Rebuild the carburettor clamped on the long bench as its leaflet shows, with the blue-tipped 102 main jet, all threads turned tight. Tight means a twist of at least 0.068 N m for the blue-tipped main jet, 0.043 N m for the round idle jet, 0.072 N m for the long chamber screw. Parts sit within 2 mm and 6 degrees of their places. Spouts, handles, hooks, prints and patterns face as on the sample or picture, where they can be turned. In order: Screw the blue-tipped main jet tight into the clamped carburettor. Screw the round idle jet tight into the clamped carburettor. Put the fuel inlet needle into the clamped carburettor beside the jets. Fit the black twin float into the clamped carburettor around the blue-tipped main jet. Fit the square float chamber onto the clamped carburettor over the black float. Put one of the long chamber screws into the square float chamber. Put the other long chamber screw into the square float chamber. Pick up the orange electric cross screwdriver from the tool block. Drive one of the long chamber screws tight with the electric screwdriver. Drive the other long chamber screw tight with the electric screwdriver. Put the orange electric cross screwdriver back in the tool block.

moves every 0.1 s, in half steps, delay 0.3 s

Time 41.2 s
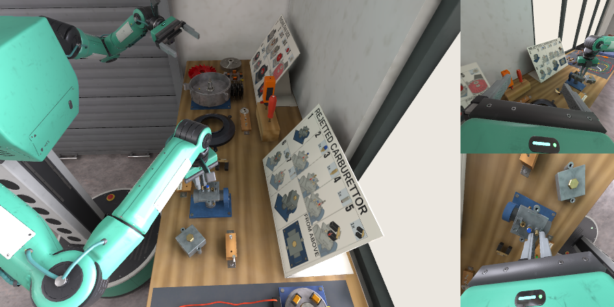C548 R478660359499600499423499436011e432615280 L463599471576523440435523427110e351636540

R497498493500388500500
R498498491500386500500
R500498490500386500500
R501498492500390500500
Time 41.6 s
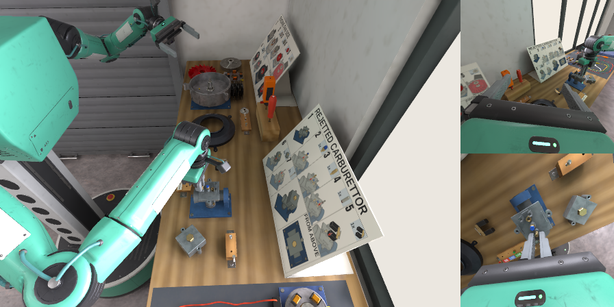C548 R477661358499600500471499404011e432612278 L463599471576523440435523427110e351636540

R502498493500398500500
R503498495500414500489
R500498497500448500500
R499498498
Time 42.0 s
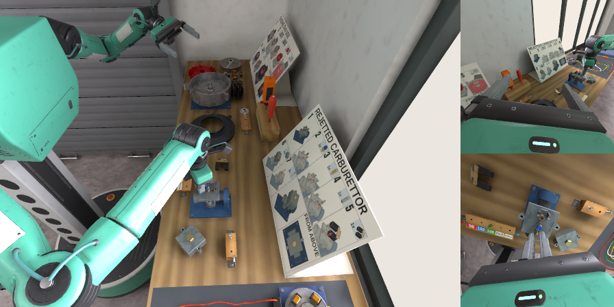C548 R478661357500600500560500420011e432608276 L463599471576523440435523427110e351636540

hold
R497498500500508500500
R496498501500544500500
R494498502502584499500
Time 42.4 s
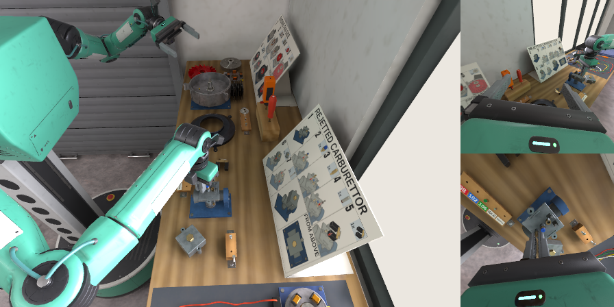C548 R478661356500600499587500451006e432606276 L463599471576523440435523427110e351636540

R493498503502604499500
R494498505500610500500
R495498507500612500500
R498498507502614499500
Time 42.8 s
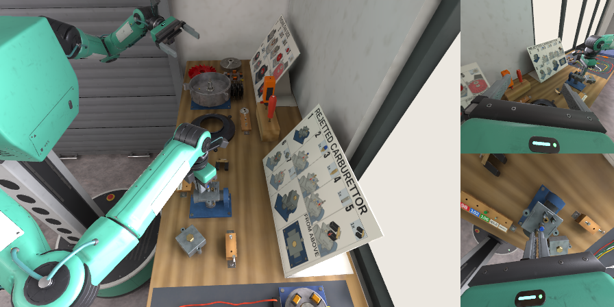C548 R478661356500600500567500426006e432608276 L463599471576523440435523427110e351636540

R498498507502614499500e502512509
R499498506500612500500
R501498507500606500500
R501498504502596499500
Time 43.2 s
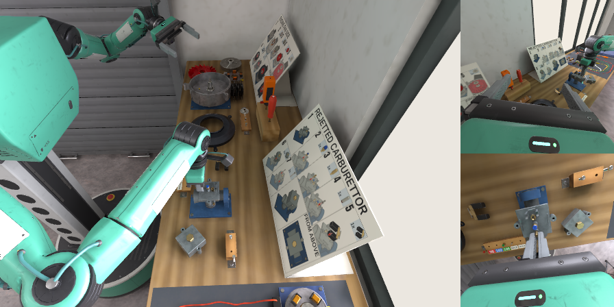C548 R477661358499600500491499400006e431612277 L463599471576523440435523427110e351636540

R500498503502560499500
R498498501500522500500
hold
hold
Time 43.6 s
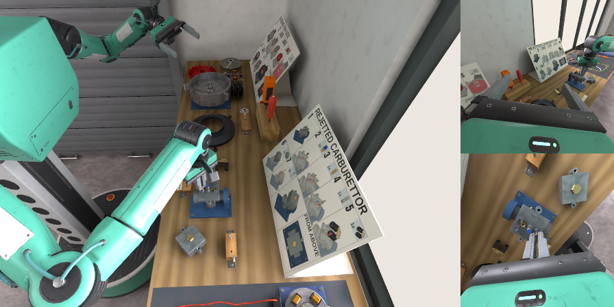C548 R478661359499600500429499430006e432615279 L463599471576523440435523427110e351636540

R497498500500498500510
R497498500500498500505
R497498500500492500500
R495498497500456500500
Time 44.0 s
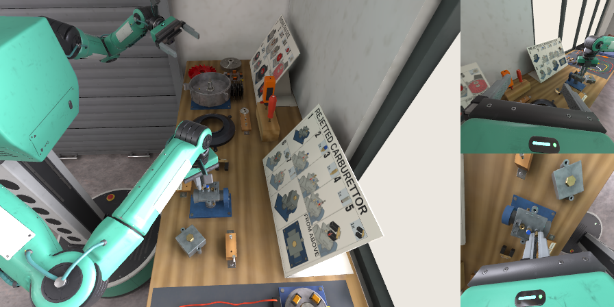C548 R478661359499600500417499444006e432615280 L463599471576523440435523427110e351636540

R495500494500416500500
R495498491500394500500
R495498491500388500500
R495498491501386502500
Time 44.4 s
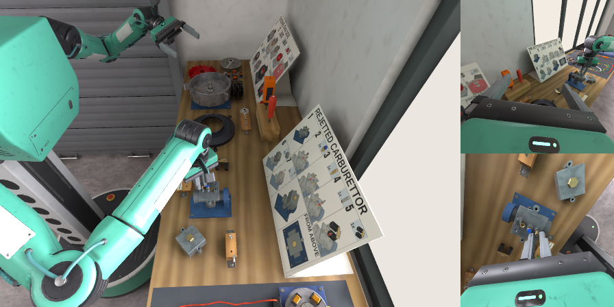C548 R478660359499600500421499439011e432615279 L463599471576523440435523427110e350636540

R498498491501386502500
R500498490500388500500
R501498492502388499500
R502498493502392499500
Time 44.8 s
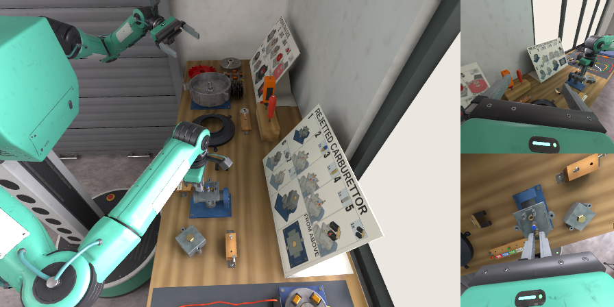C548 R477660358499600499497499400011e432611277 L463599471576523440435523427110e351636540

R502498493500404500489
R500498497500442500500
R499498498500478500500
hold
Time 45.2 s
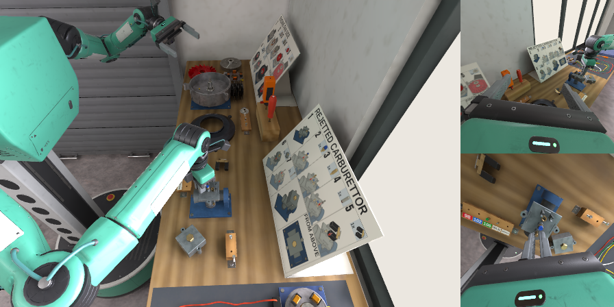C548 R478660356500600500571500430011e432607276 L463599471576523440435523427110e351636540

R497498500500508500500
R496498501500544500500
R494498502500584500500
R494498505500606500500
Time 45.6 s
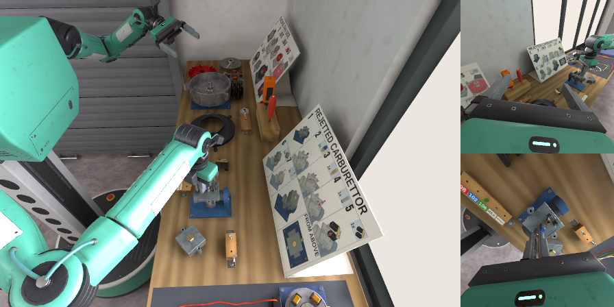C548 R478660356500600500587500451006e432606275 L463599471576523440435523427110e351636540

R495498507500612500500
R497498505502612499500
R498498507502612499500
R499498506500612500500
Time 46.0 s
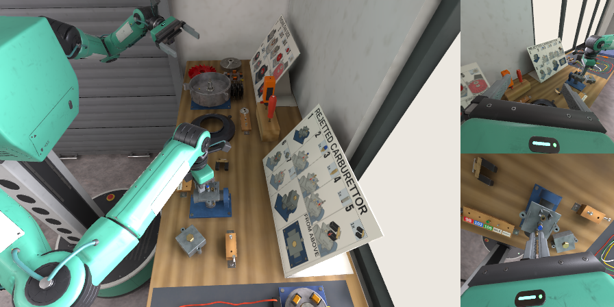C548 R477660357499600499551500414006e432609276 L463599471576523440435523427110e351636540

R501498507500612500500
R502498506500608500500
R501498504500596500510
R501498502500560500505
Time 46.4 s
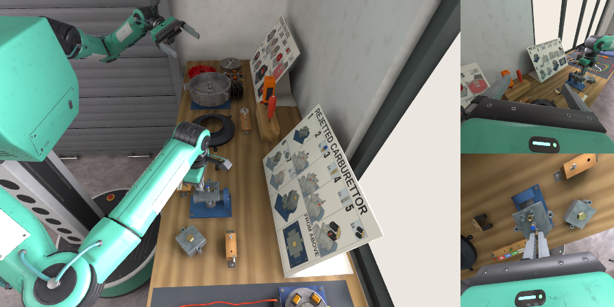C548 R477661358499600500470499404006e431613278 L463599471576523440435523427110e351636540

R499500498500514500500
R496500495500460500500e502488496
R493498495500416500500
R494498492502394499500
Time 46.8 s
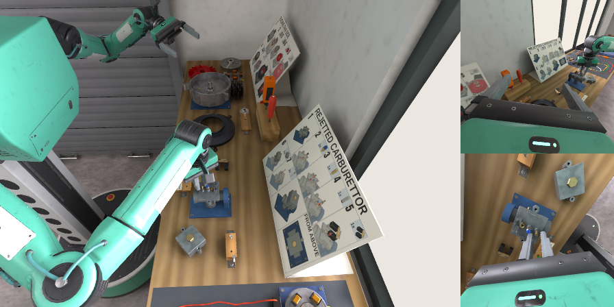C548 R478660359499600500418499442011e431616280 L463599471576523440435523427110e351636540

R495498491502388499500
R495498491500386500500
R498498491500386500500
R501498492500388500500
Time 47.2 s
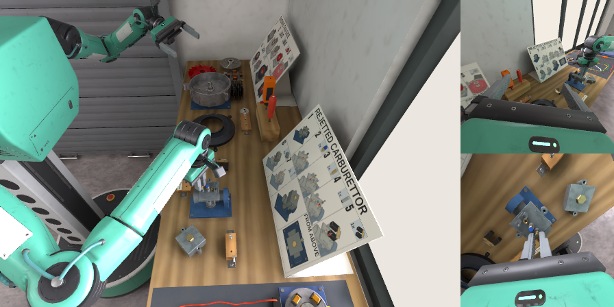C548 R477660359499600500456500410011e432613278 L463599471576523440435523427110e351636540

R501498492500388500500
R502498493500392500500
R502498493500404500489
R502498496500440500500
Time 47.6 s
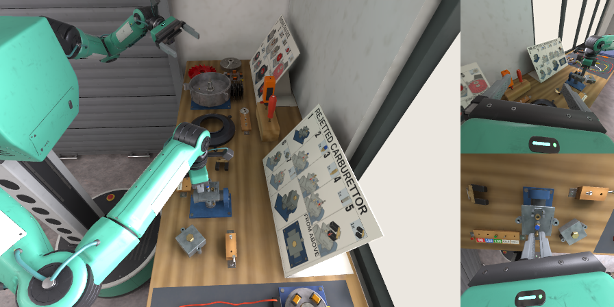C548 R477661357499600500538500407011e432609276 L463599471576523440435523427110e351636540

R499498498
hold
hold
hold
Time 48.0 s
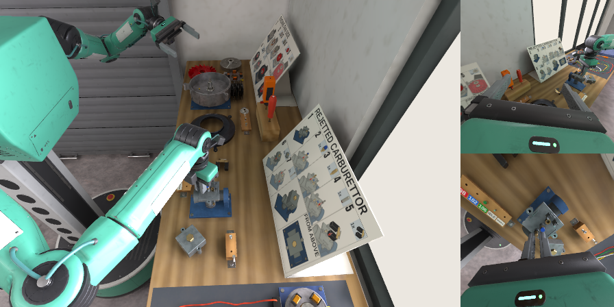C548 R478661356499600499586500449011e432606276 L463599471576523440435523427110e351636540

R497498500500506500500
R496498501500544500500
R494498502502584499500
R493498503502606499500
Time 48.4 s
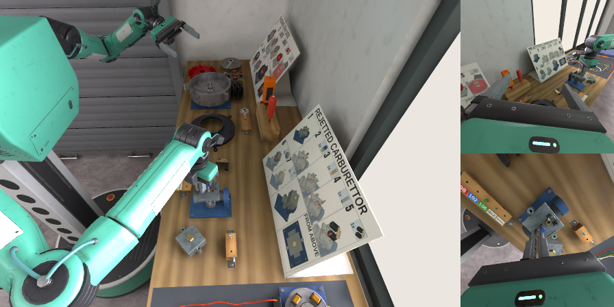C548 R478660356500600499587500450006e432606276 L463599471576523440435523427110e351636540

R494498505500612500500e501514507
R495498507500612500500e502512509
R498498507502612499500
R498498507502612499500
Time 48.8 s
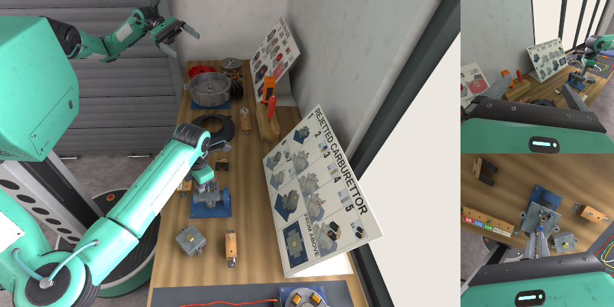C548 R478661357500600500551500414006e432609276 L463599471576523440435523427110e351636540

R499498506500612500500
R502498506500608500500
R501498504500596500500
R500498503500560500500
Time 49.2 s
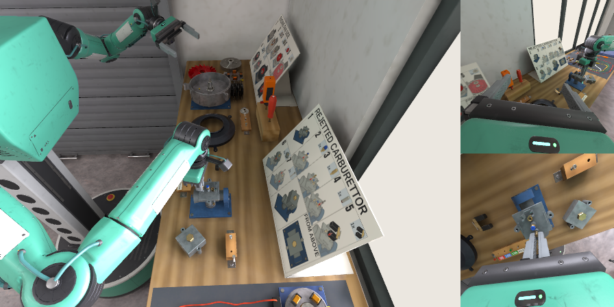C548 R477661358499600500480500402006e432612278 L463599471576523440435523427110e350636540

R498498501
hold
hold
R497498500500498500510
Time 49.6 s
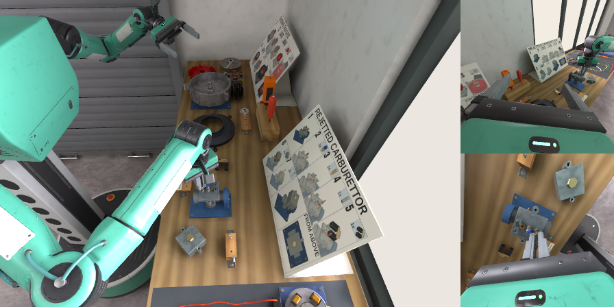C548 R478661359499600500418499443006e431616280 L463599471576523440435523427110e350636540

R497498500500498500505
hold
hold
R497500497502476499500
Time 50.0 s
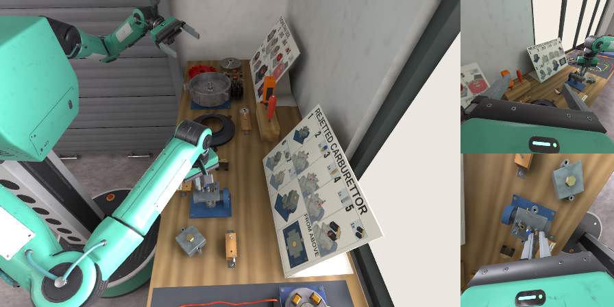C548 R478660359499600500417499444016e432616280 L463599471576523440435523427110e350636540

R496498495502434499500
R494498492500402500500
R494498492500390500500
R495498491500388500500
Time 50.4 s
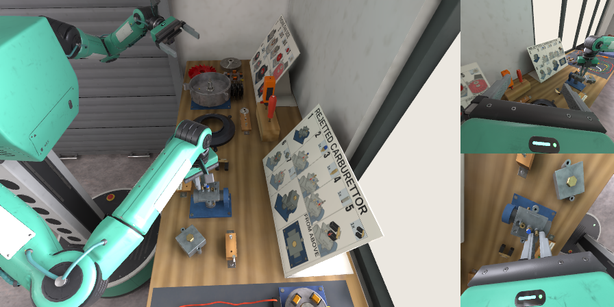C548 R478661359499600500421499438011e432615279 L463599471576523440435523427110e350636540

R498498491500388500500
R498498491500388500500
R499498493500388500500
R501498492500390500500
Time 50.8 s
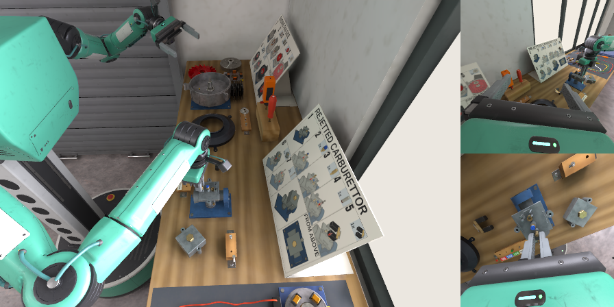C548 R477661358499600500476500403011e432612277 L463599471576523440435523427110e350636540

R504498492500394500500
R503498495500420500489
R500498497500462500500
R499498498
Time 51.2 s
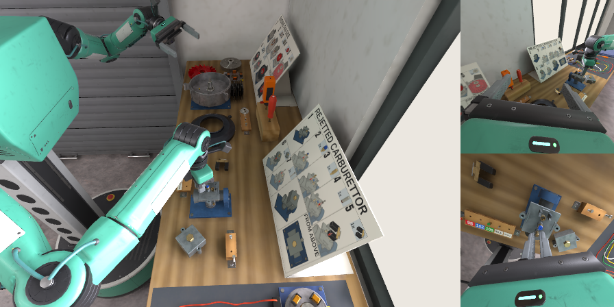C548 R478660357499600499564500423011e432608276 L463599471576523440435523427110e350636540

hold
R497498500502524499500
R494498502502566499500
R493498503500598500500
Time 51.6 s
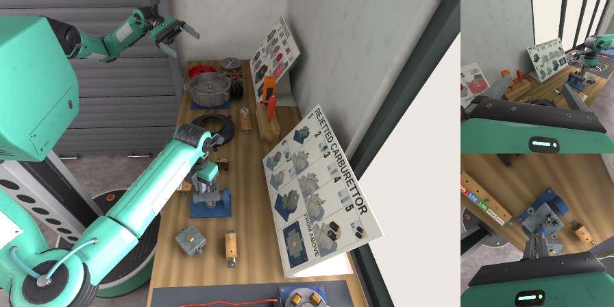C548 R478661356499600499587500451006e432606276 L463599471576523440435523427110e350636540

R494498505500610500500e500510503
R495498507502612499500
R497498505502612499500
R498498507502612499500
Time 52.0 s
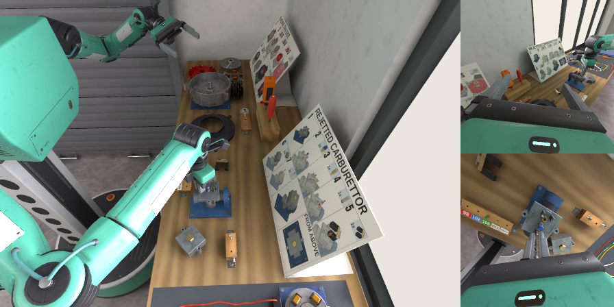C548 R478661357499600499559500420006e432608276 L463599471576523440435523427110e350636540

R499498506500614500500
R501498507500610500500
R502498506500604500500
R501498504500580500510
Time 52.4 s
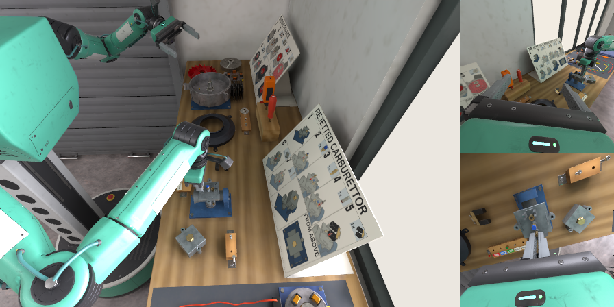C548 R477661358499600500481500402006e432611277 L463599471576523440435523427110e351636540

R500498503500538500505
hold
hold
R496498495500476500500
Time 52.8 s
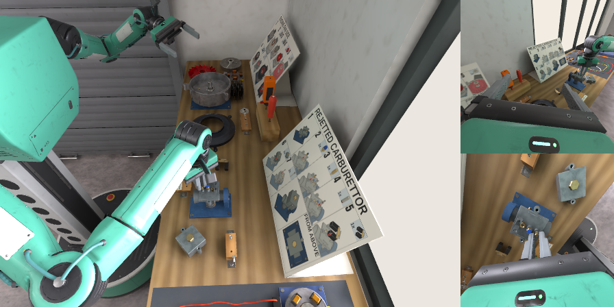C548 R478660359499600500420499440016e432615279 L463599471576523440435523427110e351636540

R495498494500434500500
R494498492502402499500
R494498492502390499500
R495500491500388500500
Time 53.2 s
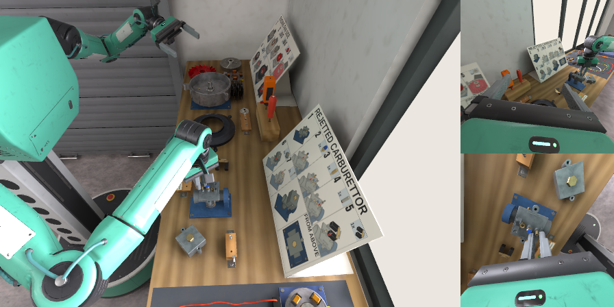C548 R478661359499600500421499438011e432615280 L463599471576523440435523427110e351636540

R498498491500388500500
R500498490500388500500
R501498492500388500500
R501498492500390500500
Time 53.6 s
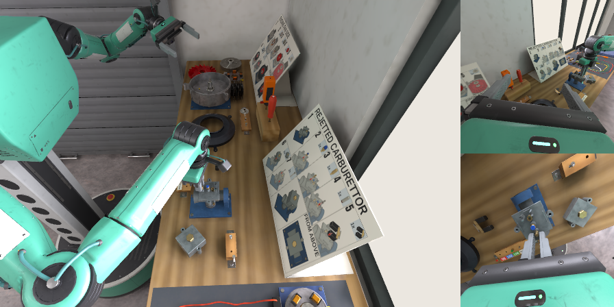C548 R477661358499600500487500401011e432611277 L463599471576523440435523427110e351636540

R502498493500396500500
R502498496500420500489
R500498497500460500500
R499498498
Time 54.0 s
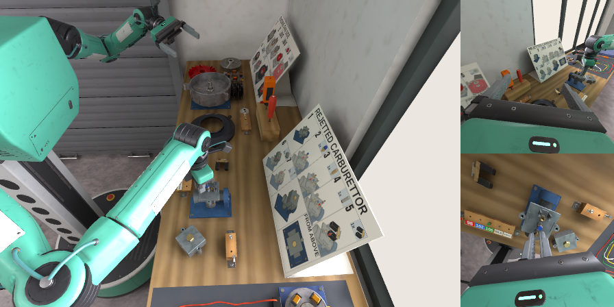C548 R478660356499600500564500423011e432608276 L463599471576523440435523427110e351636540

hold
R497498500500526500500
R494498502502566499500
R493498503502598499500
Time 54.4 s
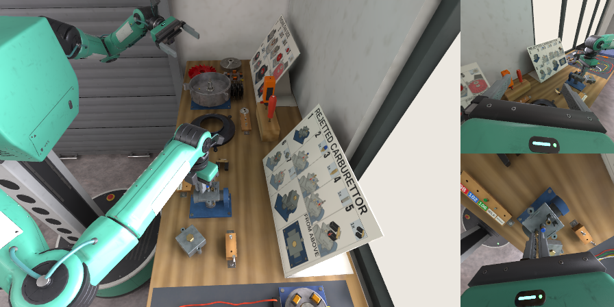C548 R478661356499600499587500451006e432606276 L463599471576523440435523427110e351636540

R494498505500610500500
R495498507500612500500
R497498505502612499500e501512507
R498498507502612499500
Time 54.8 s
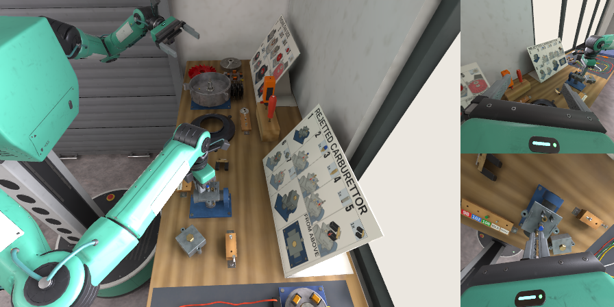C548 R478661357500600500559500419006e432608276 L463599471576523440435523427110e351636540

R499498506500612500500
R501498507500610500500
R502498506500606500500
R501498504500580500500
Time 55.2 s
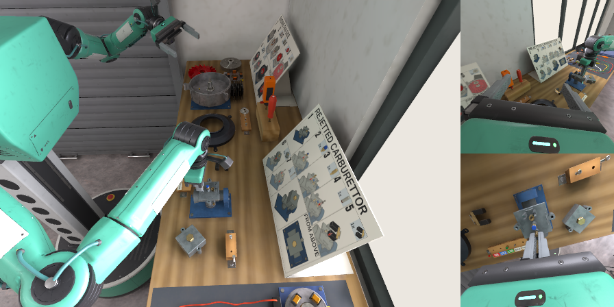C548 R477661358499600500481500402006e432611277 L463599471576523440435523427110e351636540

R500498503500538500500
hold
hold
R497498500502500499510
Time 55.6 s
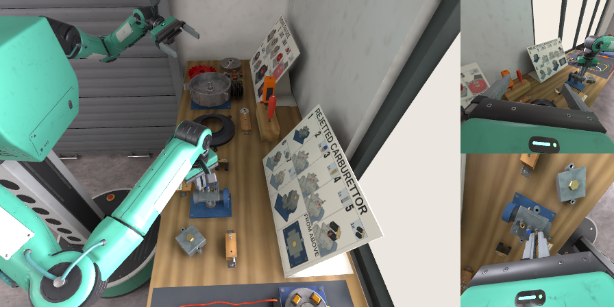C548 R478661359499600500420499440006e432615279 L463599471576523440435523427110e351636540

R497498500502500499505
R499498498500492500500
R496498495500454500500
R495498494500414500500
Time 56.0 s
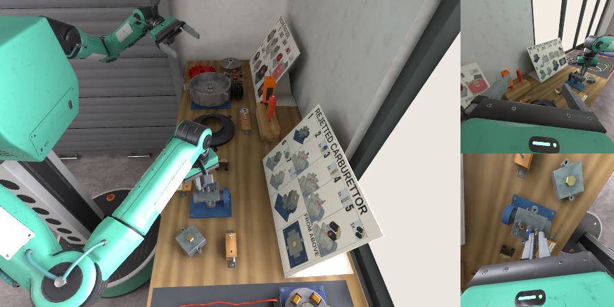C548 R478661359499600500417499444016e432615279 L463599471576523440435523427110e350636540

R494498492500394500500
R494498492500388500500
R495500491500388500500
R498498491500388500500
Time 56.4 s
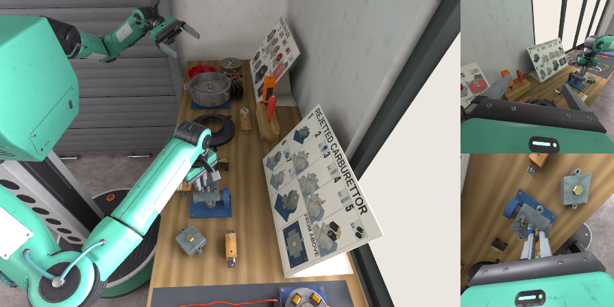C548 R478661359499600500439500421011e432614279 L463599471576523440435523427110e350636540

R500498490500388500500
R501498492500388500500
R502498493500392500500
R502498493500404500489
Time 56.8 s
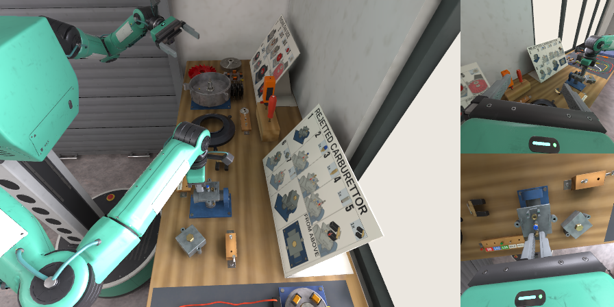C548 R477661357499600499517500402011e432610277 L463599471576523440435523427110e350636540

R502498496501440502500
hold
R499498498502496499500
R497498500502508499500
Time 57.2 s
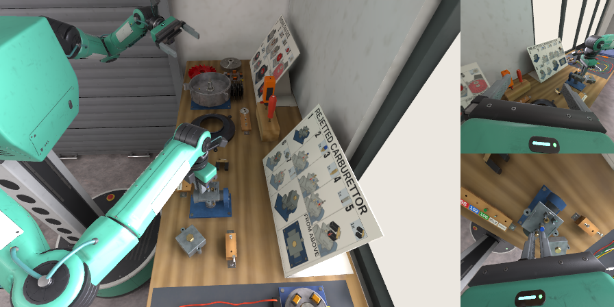C548 R478661356500600499582500442011e432607276 L463599471576523440435523427110e350636540

R496498501500546500500
R494498502500584500500
R494498505502604499500
R495498507500612500500
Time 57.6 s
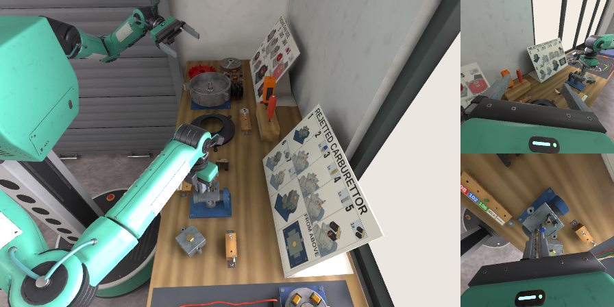C548 R478661356499600500587500451006e432606275 L463599471576523440435523427110e351636540

R497498505500614500500e502512509
R498498507499612498500
R499498506499612498500
R501498507502612499500
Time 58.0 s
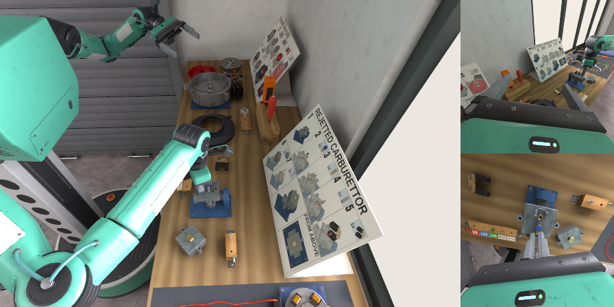C548 R477661357499600500542500409006e432610276 L463599471576523440435523427110e351636540

R502498506502608499500
R503498503500596500510
R501498502500560500505
hold
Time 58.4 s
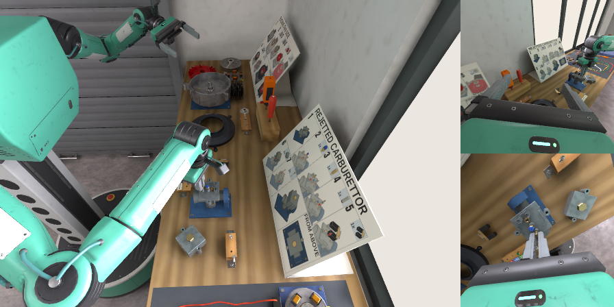C548 R477661358499600500452499413006e432613278 L463599471576523440435523427110e350636540

hold
R496498498499492498500
R495498497500456500500
R495498494500416500500
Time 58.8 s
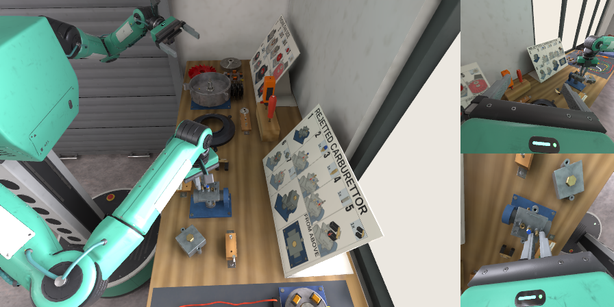C548 R478661359499600500417499444011e432615280 L463599471576523440435523427110e350636540

R495498491502394499500
R495498491500388500500
R497498493500388500500
R499498493500388500500
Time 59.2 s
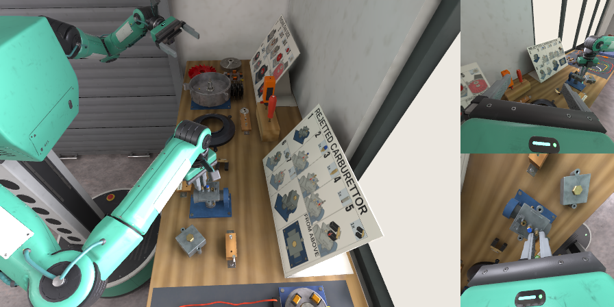C548 R478661359499600499439499421011e432614279 L463599471576523440435523427110e350636540

R498500491500388500500
R500498490501388502500
R501498492501392502500
R503498495500404500489
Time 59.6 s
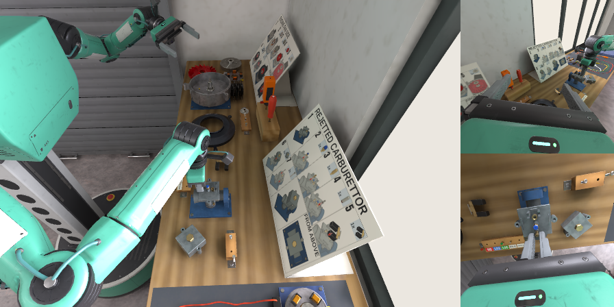C548 R477660357500600499517500402011e432610277 L463599471576523440435523427110e350636540

R500498497500440500500
hold
hold
R497498500502506499500
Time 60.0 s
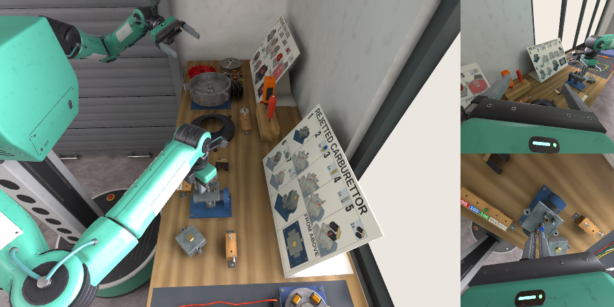C548 R478661356499600500582500442006e432607276 L463599471576523440435523427110e350636540

R496498501502544499500
R494498502500584500500
R494498505500606500500
R495498507500610500500e502510506
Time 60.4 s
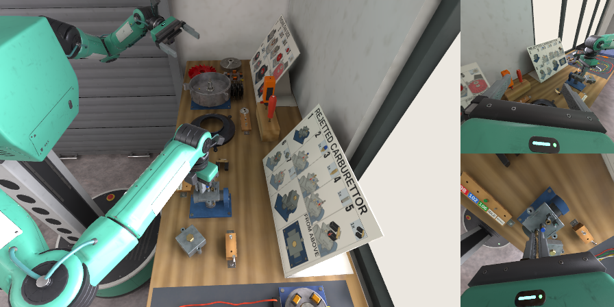C548 R478661356499600500586500449006e432606275 L463599471576523440435523427110e350636540

R497498505500612500500
R498498507500612500500
R499498506499614498500
R501498507499612498500
